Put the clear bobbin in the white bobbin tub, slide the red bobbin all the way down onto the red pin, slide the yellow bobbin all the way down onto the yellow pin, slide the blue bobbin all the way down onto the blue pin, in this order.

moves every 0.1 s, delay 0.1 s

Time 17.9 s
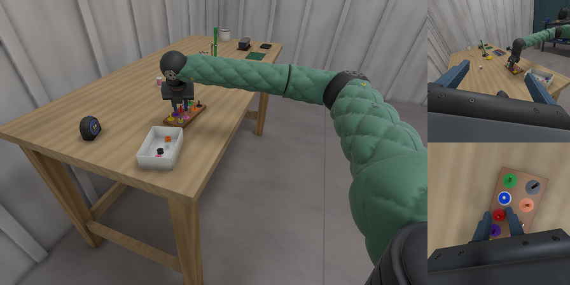C538 R465611443497592539600501505030e590567389 L369539374573507568560540431110e336623248

R500479499
R500479497
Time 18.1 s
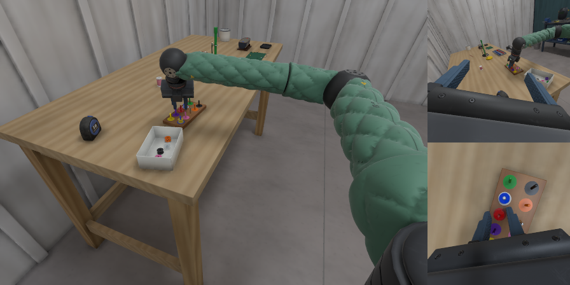C538 R465608443497592539600501505030e590566389 L369539374573507568560540431110e336623248

R501484494499499500500
R502492485497498499500e497498501
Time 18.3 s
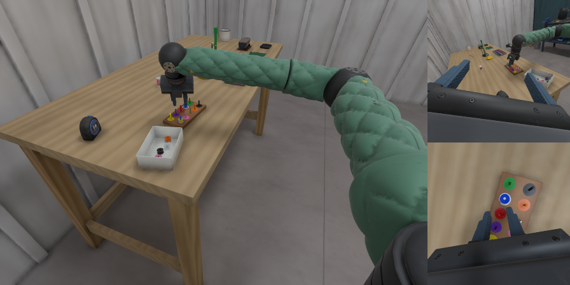C538 R465604443496592539600502505030e589564390 L369539374573507568560540431110e336623248

R503496474495497499500e501497500
R504498464493497499500
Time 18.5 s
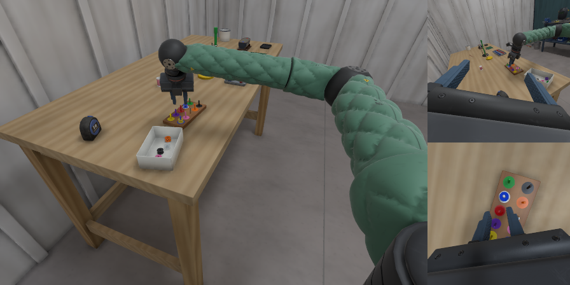C538 R466602440496593538600501507030e590563390 L369539374573507568560540431110e336623248

R505499461492497499500
R503499465493497498500
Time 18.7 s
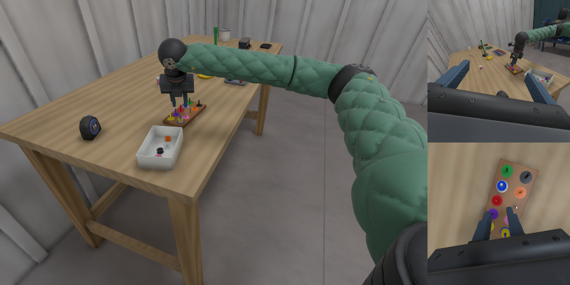C538 R466602434496594533600501509030e592562389 L369538374573507568560540431110e336623249

R502499474495497499500
R501499485497498499500
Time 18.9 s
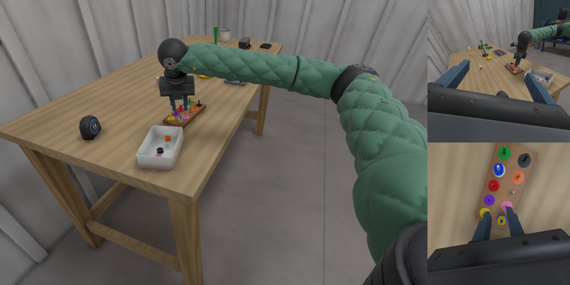C538 R467602426497596529599500511030e593562389 L369538374573507568560540431110e336623249

hold
R501499497
